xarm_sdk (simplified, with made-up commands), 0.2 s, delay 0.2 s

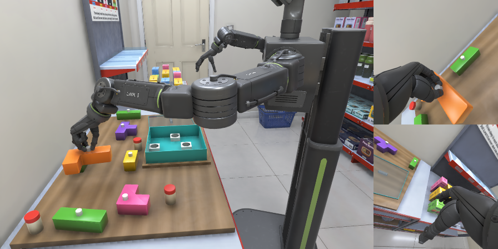R 418 -336 242, 0 0 -100, 100 0 0, 81, tips 13 -10 103, 18 89 104, 3 90 105, -11 90 102, -24 88 86. L 617 425 148, 2 1 -100, -97 -23 -3, 6, tips 13 -29 104, 20 -47 105, 4 -48 105, -9 -36 47, -18 -35 43. Base. Camera 151 944 490, 26 -88 -40, -96 -28 -2
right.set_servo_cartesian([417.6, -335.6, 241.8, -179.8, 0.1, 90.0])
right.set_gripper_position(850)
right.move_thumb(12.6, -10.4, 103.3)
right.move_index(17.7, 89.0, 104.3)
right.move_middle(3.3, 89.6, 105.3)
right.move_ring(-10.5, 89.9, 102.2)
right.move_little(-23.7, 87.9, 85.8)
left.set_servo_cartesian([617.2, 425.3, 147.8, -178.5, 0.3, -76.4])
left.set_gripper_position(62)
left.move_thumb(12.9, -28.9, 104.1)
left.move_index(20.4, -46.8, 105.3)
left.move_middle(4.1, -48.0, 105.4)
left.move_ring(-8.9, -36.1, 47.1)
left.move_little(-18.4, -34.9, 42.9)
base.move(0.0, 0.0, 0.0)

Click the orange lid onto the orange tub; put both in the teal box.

right.set_servo_cartesian([417.3, -335.7, 241.7, -179.9, 0.1, 90.0])
right.move_thumb(12.5, -10.3, 103.3)
left.set_servo_cartesian([549.0, 334.9, 148.9, -178.7, 0.0, -103.1])
left.set_gripper_position(0)
left.move_thumb(14.4, -44.1, 99.0)
left.move_index(17.9, -37.4, 102.2)
left.move_middle(4.2, -39.5, 101.5)
left.move_ring(-9.1, -36.4, 47.0)
left.move_little(-18.0, -34.9, 42.9)
base.move(0.0, -0.1, 0.0)
